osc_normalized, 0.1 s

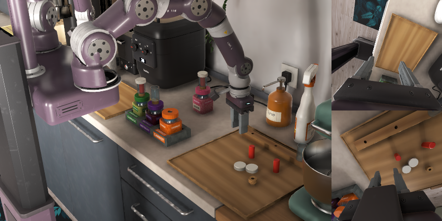R 516 -283 111, 2 0 -100, -20 -98 -1, 38. L 323 380 180, -1 -1 -100, 99 16 -1, 69. Base. Camera -495 -1311 914, 51 73 -46, 81 -59 -5

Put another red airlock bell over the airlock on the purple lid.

[0.023, -0.073, -0.042, -0.001, 0.006, -0.049, 0.20, 0.000, 0.000, 0.000, 0.000, 0.000, 0.000, -0.47, 0.000, 0.000, 0.000]
